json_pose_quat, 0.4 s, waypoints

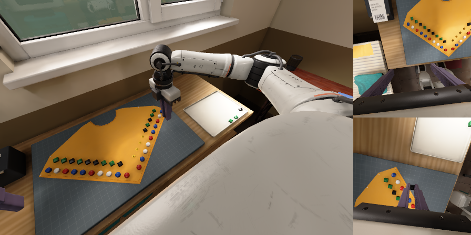R 474 -251 878, 0 0 -100, -100 -6 0, 15. L 340 230 1040, 0 0 -100, 0 -100 0, 128. Base. Camera 132 -47 1323, 52 -39 -76, -60 -80 0
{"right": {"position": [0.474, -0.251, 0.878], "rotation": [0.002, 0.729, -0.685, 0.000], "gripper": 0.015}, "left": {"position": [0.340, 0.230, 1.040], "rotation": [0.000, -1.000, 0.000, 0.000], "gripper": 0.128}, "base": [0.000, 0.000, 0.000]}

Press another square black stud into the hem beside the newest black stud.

{"right": {"position": [0.478, -0.160, 0.875], "rotation": [-0.001, 0.740, -0.672, 0.001], "gripper": 0.000}, "left": {"position": [0.340, 0.230, 1.041]}, "base": [0.000, 0.000, -0.001]}
